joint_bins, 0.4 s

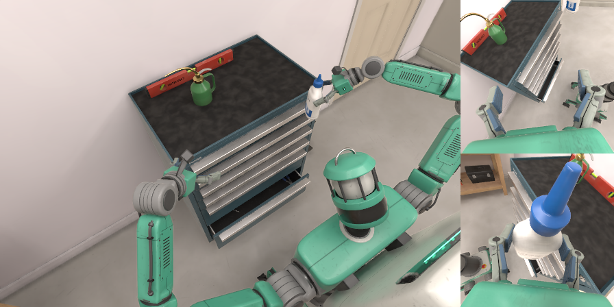R joints 170 43 32 103 -12 -44 143, 494 -218 1263, 46 68 -57, 83 -56 -1, 74. L joints 165 63 64 94 -39 -78 165, 403 336 1357, 48 -64 -60, -81 -58 -3, 116. Torso joints 231. Base. Camera -54 441 2039, 53 -25 -81, -53 -84 -8

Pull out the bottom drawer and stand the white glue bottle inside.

127 126 129 128 128 129 129 151 128 129 128 127 128 127 127 255 128 128 129 128
